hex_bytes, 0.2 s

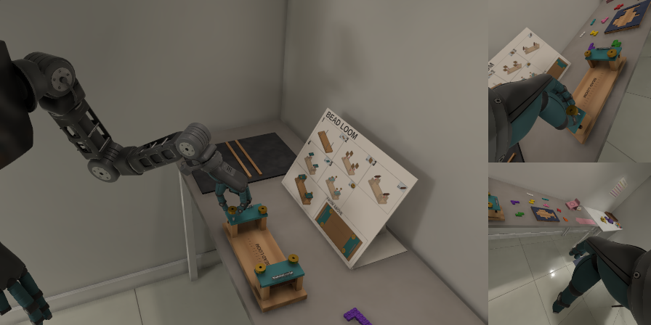R -366 568 433, 0 100 0, 85 0 -52, 96, tips 15 -12 123, 24 105 124, 6 106 125, -10 40 66. L -29 746 878, -1 100 0, -98 -1 19, 19, tips 15 -30 124, 23 -65 125, 6 -64 125, -10 -43 56. Base. Camera 866, 0 56 83, 100 0 0

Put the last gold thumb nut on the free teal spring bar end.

80080080080080080000080080080080080080080080080080080080081B7EE81A800800800F39800800800800800800800800800800800800800800800
